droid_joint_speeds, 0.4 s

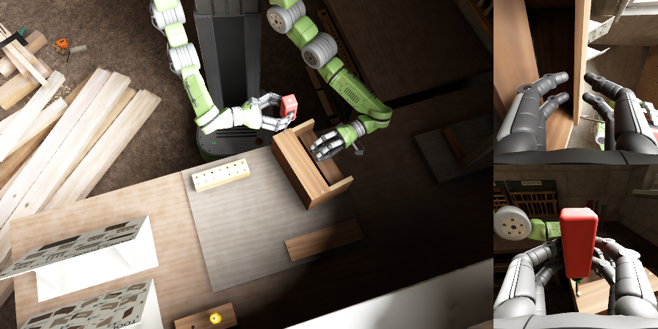R joints -19 -3 55 57 111 -102 52, 454 196 1120, -19 97 -15, 98 19 1, 35, tips 18 -23 145, 18 28 147, -18 28 146, -18 -23 144. L joints 43 8 51 21 120 -130 123, 540 309 963, 43 -87 -24, 11 -21 97, 23, tips 18 19 147, 18 -19 146, -18 -19 147, -18 19 146. Torso joints 750. Base. Camera 1091 74 2208, -38 -1 -92, 2 100 -2

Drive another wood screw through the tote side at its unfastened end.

[0.00, 0.01, -0.01, -0.01, 0.00, 0.00, -0.01, 0.84, 0.000, 0.000, 0.000, 0.000, 0.000, 0.000, 0.000, 0.000, 0.000, 0.000, -0.002, 0.002, 0.00, 0.02, -0.01, -0.01, 0.00, 0.00, 0.00, 0.82, 0.000, 0.000, 0.000, 0.000, 0.000, 0.000, 0.000, 0.000, 0.000, 0.000, 0.000, 0.000, -0.001, 0.000, 0.000, 0.000]
